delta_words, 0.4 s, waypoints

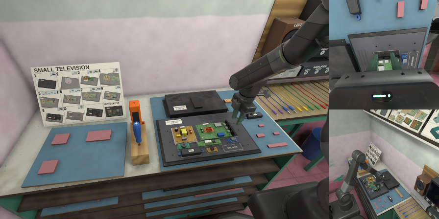R 346 549 558, -1 100 0, 16 0 -99, 35. Base. Camera 637, 0 66 75, 100 0 0

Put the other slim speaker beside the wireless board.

R right 139 down 4 away 90 tipaway 0 B500500500
